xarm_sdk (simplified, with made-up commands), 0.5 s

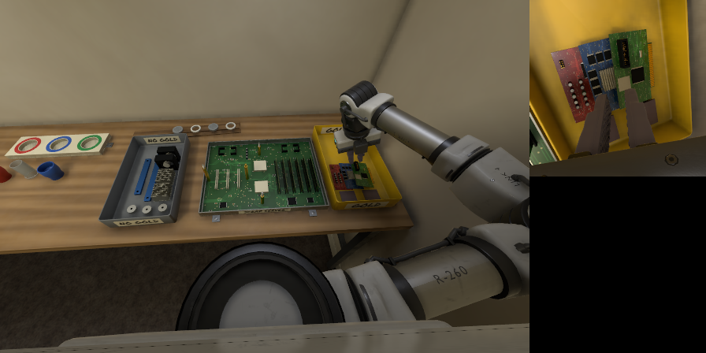R 652 -305 917, 1 -32 -95, 2 -95 32, 16. Base. Head -2 54. Camera 242 -3 1409, 58 -2 -81, -4 -100 0
arm.set_servo_cartesian([652.1, -305.4, 917.4, 161.3, -0.1, 1.3])
arm.set_gripper_position(126)
base.move(0.0, 0.0, 0.0)
head.move(-2.3, 54.5)

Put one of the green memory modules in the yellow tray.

arm.set_servo_cartesian([656.1, -197.3, 902.8, 178.5, -0.3, 1.2])
